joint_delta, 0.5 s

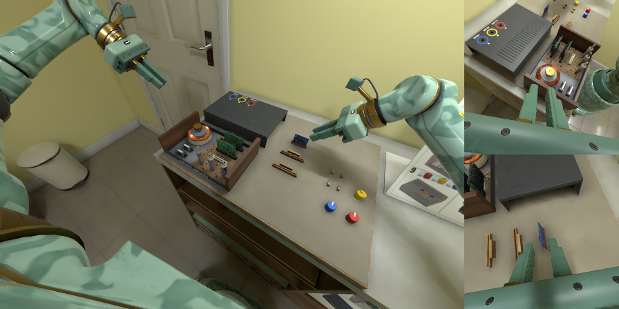R joints 79 25 -53 78 -121 93 -65, 619 -55 937, 10 63 -77, 99 -16 0, 24. L joints 104 73 -76 74 -88 115 -110, 521 414 1050, 12 -69 -71, -98 -18 0, 14. Torso joints 235. Base. Head 24 49. Camera 183 32 1265, 59 27 -76, 41 -91 0

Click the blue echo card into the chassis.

R485479494489485475515500 B500500500
